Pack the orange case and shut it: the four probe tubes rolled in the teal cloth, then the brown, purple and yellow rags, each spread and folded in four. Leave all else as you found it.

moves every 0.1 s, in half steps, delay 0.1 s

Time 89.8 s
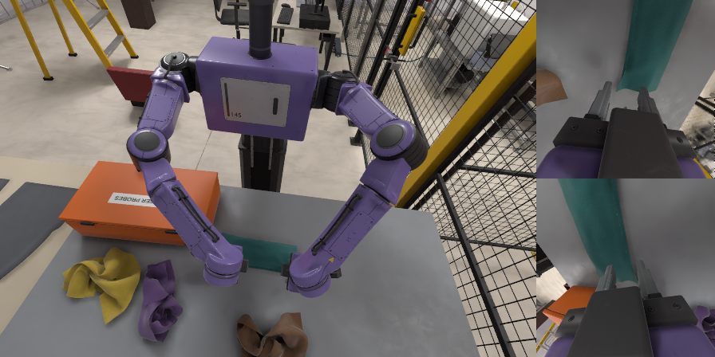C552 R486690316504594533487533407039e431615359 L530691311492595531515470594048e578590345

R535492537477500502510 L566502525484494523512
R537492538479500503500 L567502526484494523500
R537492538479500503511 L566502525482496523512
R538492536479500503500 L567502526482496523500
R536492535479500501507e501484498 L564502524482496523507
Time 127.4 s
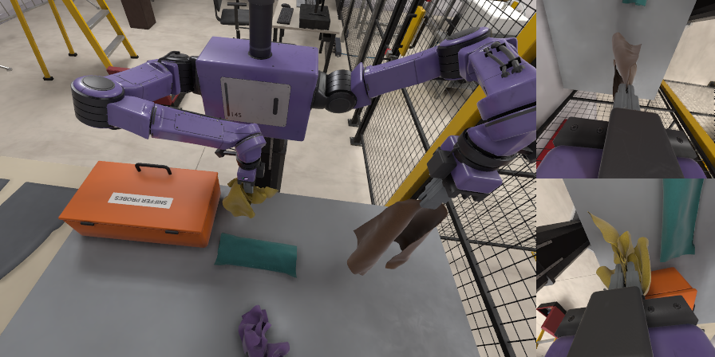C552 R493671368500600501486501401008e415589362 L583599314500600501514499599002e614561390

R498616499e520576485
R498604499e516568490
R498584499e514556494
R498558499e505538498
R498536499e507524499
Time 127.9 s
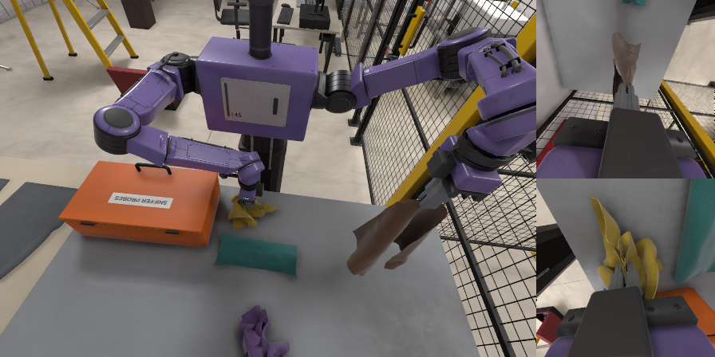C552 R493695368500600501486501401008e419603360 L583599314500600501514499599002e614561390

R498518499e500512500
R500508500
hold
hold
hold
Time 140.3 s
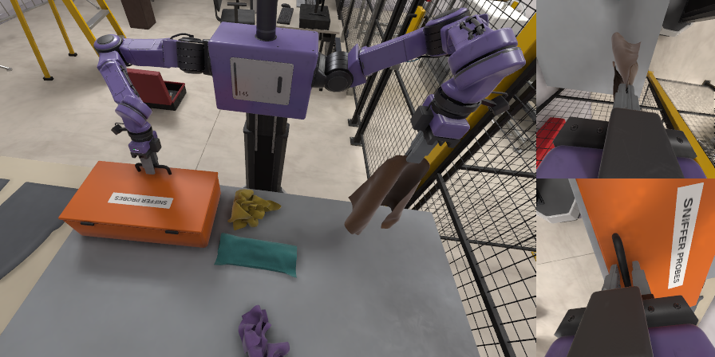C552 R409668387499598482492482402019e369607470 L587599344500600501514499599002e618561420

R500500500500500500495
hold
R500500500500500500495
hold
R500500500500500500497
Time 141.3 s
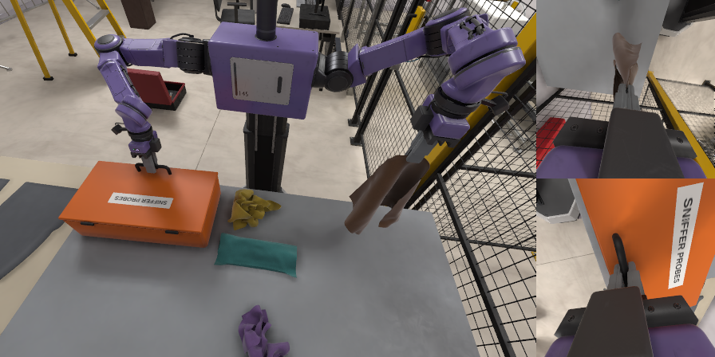C552 R409668387499598482492482402011e369607470 L587599344500600501514499599002e618561420

hold
R500498500
R501494498503500499500
R500486496
R501476494507500499500
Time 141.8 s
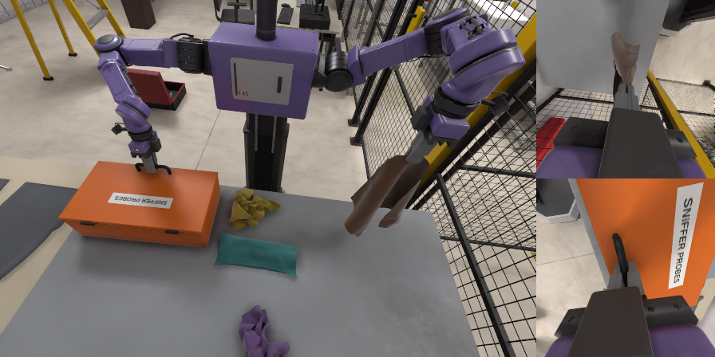C552 R409668387499599483492483402011e369607469 L587599344500600501514499599002e618561420

R500468491507500499500
R500460487509498500500
R499454484509498500500
R500452482509500500500
R499452479509500500500
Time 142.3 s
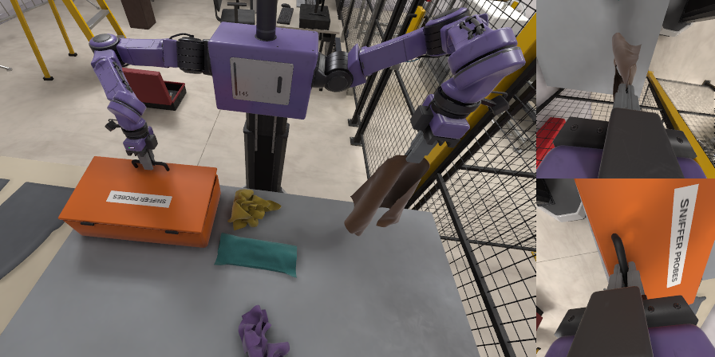C552 R408660385499600491492491401012e368603463 L587599344500600501514499599002e618561420

R500456478510498498500
R499456475510498498500
R499456475509498500500
R498456472509498500500
R499458470509498500500
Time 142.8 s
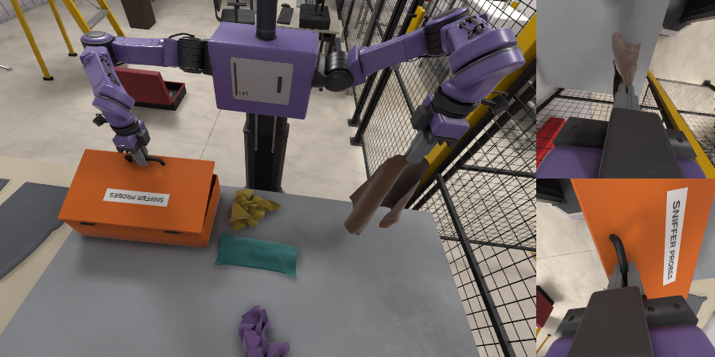C552 R408651381500600499492499400012e368598456 L587599344500600500514499599002e618561420

R498460468510500498500
R498462468510500498500
R497462465510498498500
R498464463509498500500
R499468466507498499500
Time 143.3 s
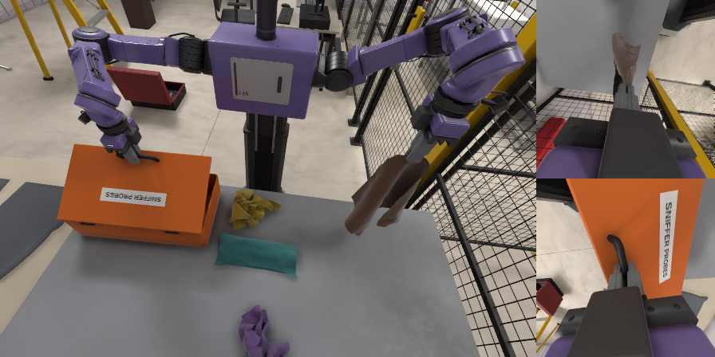C552 R408642375501600510492510401012e371590444 L587599344500600500514500599002e618561420

R499474470505498498500
R498482477
R500488482503498499500
hold
hold
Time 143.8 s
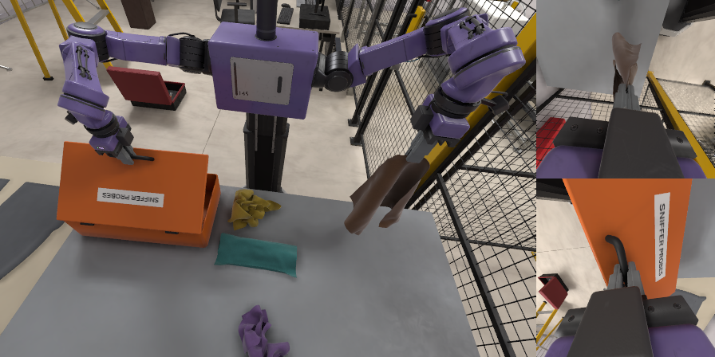C552 R407637370501599514492514401012e373586439 L587599344500600500514500599002e618561420

R500500496
hold
hold
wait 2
R499500493
R499496488
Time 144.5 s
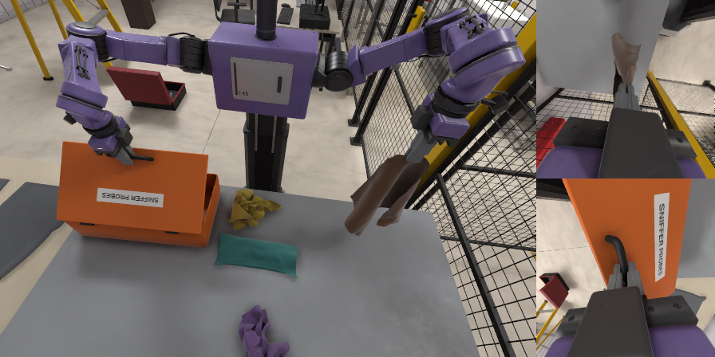C552 R407637369501599515492515401011e373586438 L587599344500600500514500599002e618561420

R499490479
R499486470499498497500
R498480459
R498476450501498498500e518488462
R497474443501498498500
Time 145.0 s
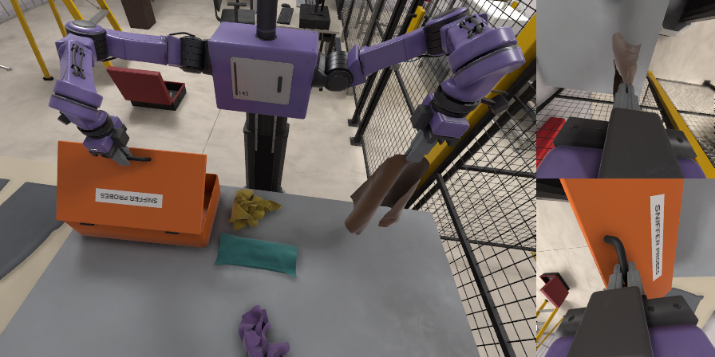C552 R407633365501599515492515401012e376583433 L587598344500600500514500599002e618561420

R498476441502498496500
R496480440
R496484440
R497486438496498498500
R496488436494498499500
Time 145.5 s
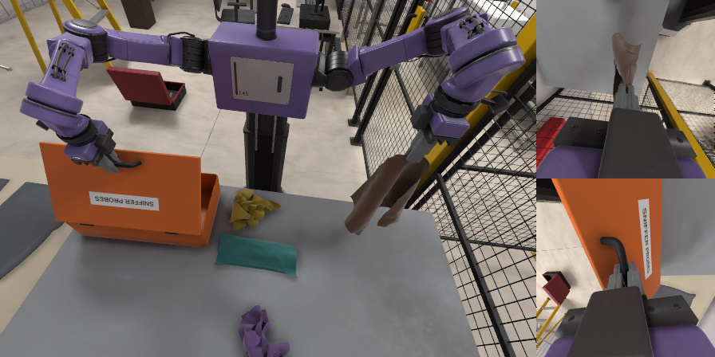C552 R406628354502599517492517402011e382580424 L587599344500600500514500599002e618561420

R496492436491498500500
R496494436489498499500
R496496436489498499500
R496498436491498500500e531512459
R497502434491498500500
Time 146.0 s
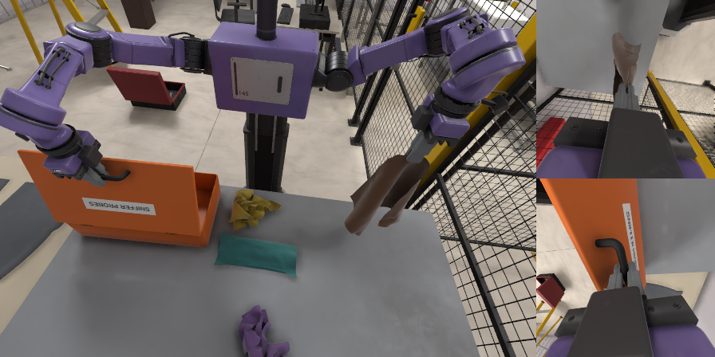C552 R405625340501599512491512401011e389578415 L587599344500600500514500599002e618561420

R496504436489498499500
R498506445
R498506454492498498500
R500506469
R499504479
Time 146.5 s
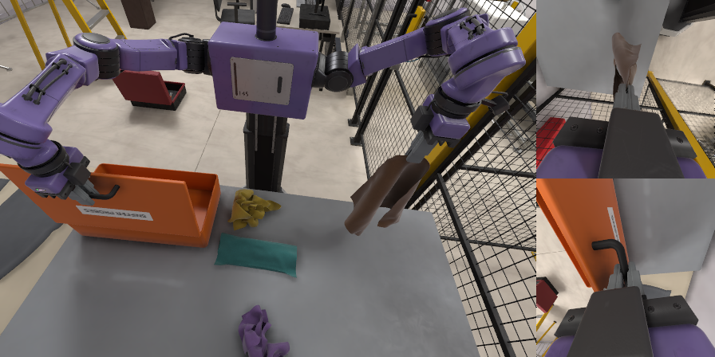C552 R404625327501600507491507401012e397580406 L587599344500600500514499599002e618561420

R501502489496496498500
hold
hold
hold
hold
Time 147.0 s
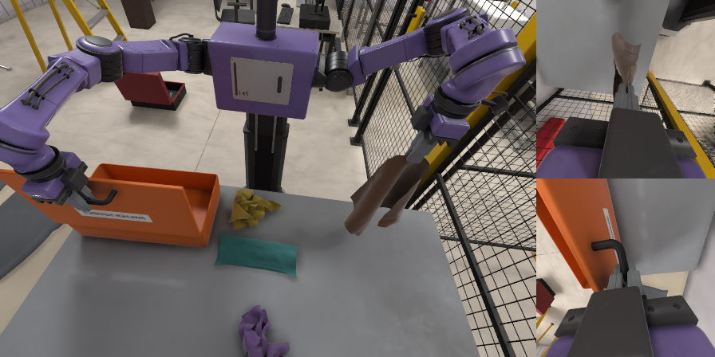C552 R404626324500600505491505401011e398581405 L587599344500600501514499599002e618561420

hold
R501500498
R502502496
R501502494496496498500
R500504491
R500504487
R500504487
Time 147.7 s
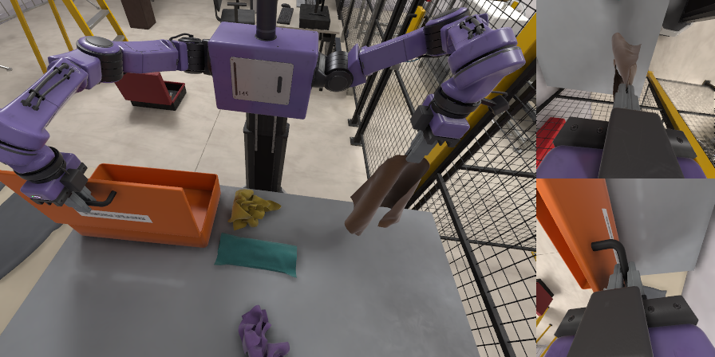C552 R404626323500600504492504400012e399581404 L587599344500600501514499599002e618561420

R501504485496496498500
R500504487
R500504487
R500504487496498498500
R500504487
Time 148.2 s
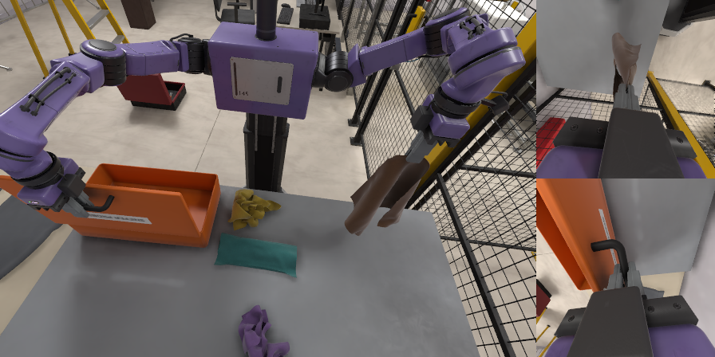C552 R403627320500600503492503400012e402582402 L587599344500600501514499599002e618561420

R500504487496498498500
R500506487
R500506487496496498500
R500506487
R500506487496496498500
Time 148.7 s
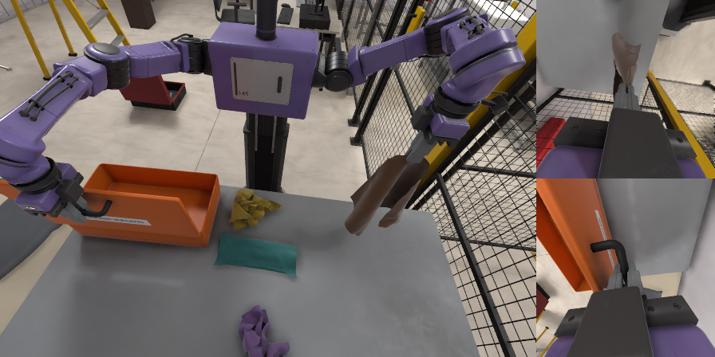C552 R403628317500600502492502400012e404583400 L587599344500600501514499599002e618561420

R500506487
R500506487496498498500
R500500500500500500500
R500500500498498499500
hold
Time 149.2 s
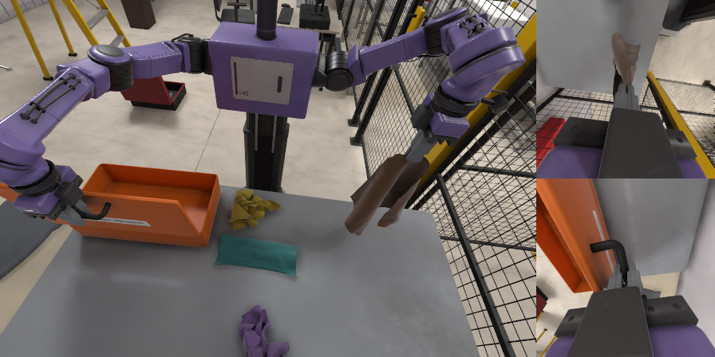C552 R403628316500600500491500400012e405584399 L587599344500600500514500599002e618561420

hold
hold
hold
hold
hold
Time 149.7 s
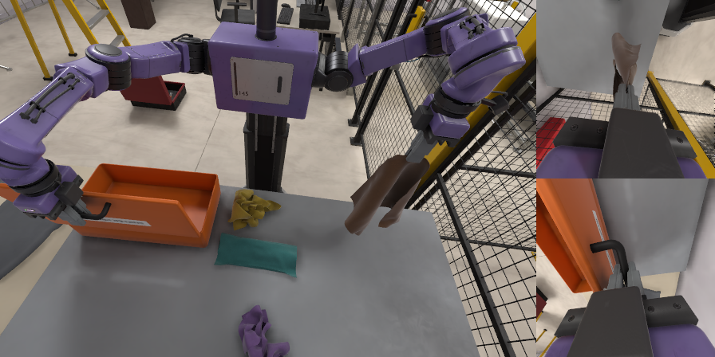C552 R403628316500600500492500400012e405583399 L587599344500600500514499599002e618561420

hold
R501500498499496497510
R503500499499496497503
hold
R500500500
R500500500498500499505
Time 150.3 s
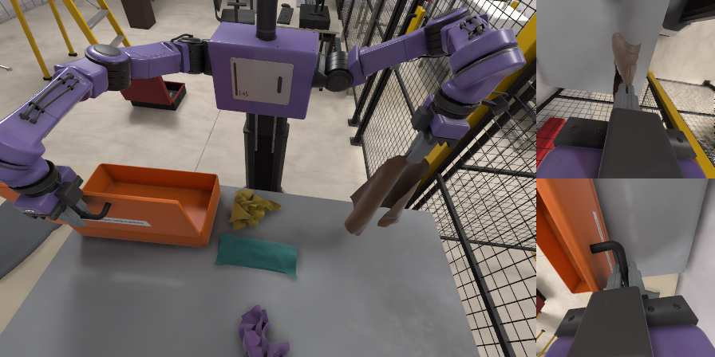C552 R403628316501600500493500400015e405584399 L587599344500600501514499599002e618561420

hold
hold
hold
R499496502
R499488502
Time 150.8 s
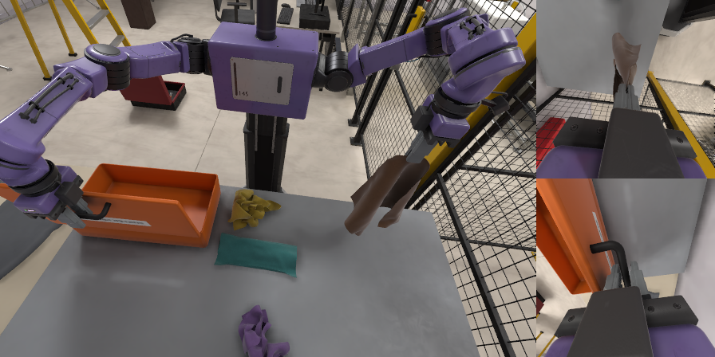C552 R403628316501600499493499400020e404584400 L587599344500600501514499599002e618561420

R499474502
R500456500497500501500
R502440501490500502500
R504428502479500503500
R510426512470500501503
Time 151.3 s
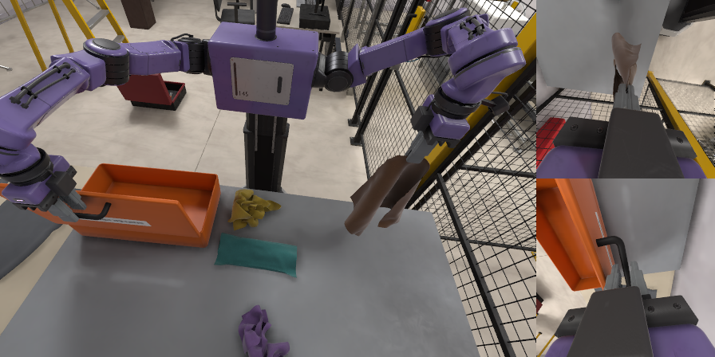C552 R404618316500600493493493400020e403579402 L587599344500600501514499599002e618561420

R519430525468500502500e430470571
R532446544476500499508e435480569
R547466563489500499500e449484560
R559482575503500499508e465484550
R564490582509498500500
